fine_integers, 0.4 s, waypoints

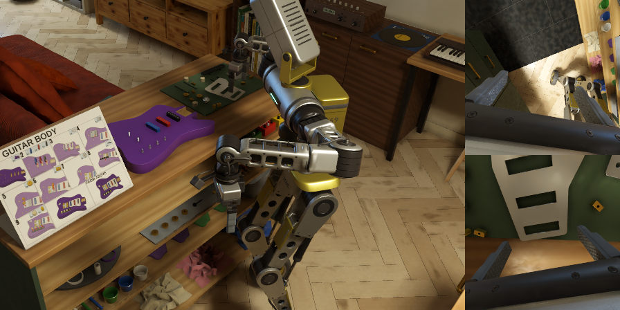R 85 -562 67, 2 -5 -100, -67 -74 2, 110. L 379 432 236, 0 0 -100, 0 -100 0, 110. Base. Camera 648 1440 1189, -22 -78 -59, -97 24 4
8465,-56243,6730,29003,-11132,602,11000,37879,43176,23581,-31413,-14,-6,11000,0,0,0

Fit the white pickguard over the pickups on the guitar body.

8510,-56360,2210,29017,-11095,603,11000,37886,43196,23588,-31413,-13,-6,11000,0,-2,1
